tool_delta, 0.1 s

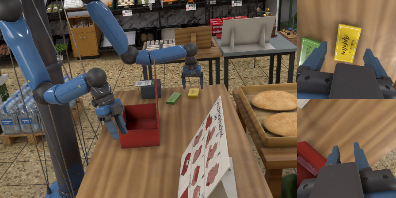R -165 589 1034, 27 94 -20, -60 0 -80, 34. L 184 685 1661, 4 99 15, 97 -1 -22, 86. Base. Camera 1538, -4 41 91, 100 10 0

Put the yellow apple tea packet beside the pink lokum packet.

R500500500 L499500527501501500480 B500500500
